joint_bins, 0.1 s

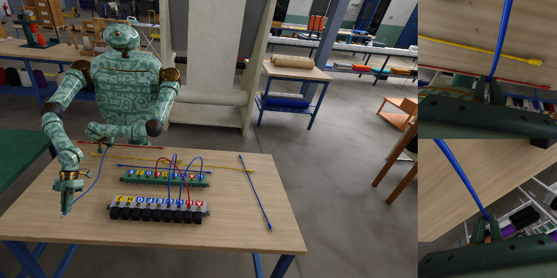R joints 75 10 -90 54 61 -60 -84, 684 -90 88, 60 2 -80, 27 94 22, 11. L joints 62 -4 -93 86 125 -105 121, 209 -97 66, -55 0 -83, -3 -100 2, 11. Torso joints 404. Base. Camera 1258 424 870, -83 4 -56, -1 100 9

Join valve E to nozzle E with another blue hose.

133 133 134 137 142 116 142 0 137 127 128 136 126 127 135 0 128 128 128 128
